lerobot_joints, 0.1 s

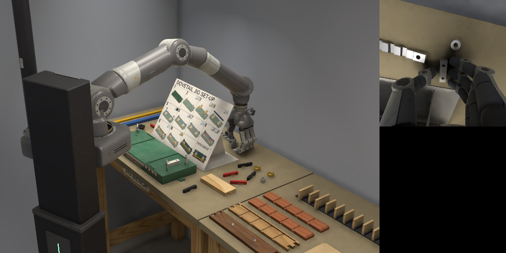R joints 13 70 -13 59 -2 62 61, 731 -235 24, 0 0 -100, -25 -97 0, 27, tips 0 -27 176, 30 24 178, 0 24 178, -30 25 178. Torso joints 881. Base. Camera -1190 -1150 1053, 78 48 -40, 52 -85 0
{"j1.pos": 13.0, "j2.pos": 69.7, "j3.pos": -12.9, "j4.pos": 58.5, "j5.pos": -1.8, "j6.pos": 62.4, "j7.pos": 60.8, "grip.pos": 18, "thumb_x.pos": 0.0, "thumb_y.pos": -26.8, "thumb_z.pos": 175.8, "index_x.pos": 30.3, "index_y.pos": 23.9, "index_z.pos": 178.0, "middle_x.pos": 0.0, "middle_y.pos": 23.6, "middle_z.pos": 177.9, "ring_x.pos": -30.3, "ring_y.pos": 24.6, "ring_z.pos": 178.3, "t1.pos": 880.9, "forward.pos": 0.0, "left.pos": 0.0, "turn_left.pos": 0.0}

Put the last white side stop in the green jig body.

{"j1.pos": 12.9, "j2.pos": 69.8, "j3.pos": -12.9, "j4.pos": 58.4, "j5.pos": -1.8, "j6.pos": 62.3, "j7.pos": 60.9, "grip.pos": 11, "thumb_x.pos": 0.0, "thumb_y.pos": -22.3, "thumb_z.pos": 175.8, "index_x.pos": 30.3, "index_y.pos": 19.8, "index_z.pos": 178.0, "middle_x.pos": 0.0, "middle_y.pos": 18.6, "middle_z.pos": 177.9, "ring_x.pos": -30.3, "ring_y.pos": 18.6, "ring_z.pos": 178.3, "t1.pos": 880.8, "forward.pos": -0.1, "left.pos": 0.0, "turn_left.pos": 0.0}
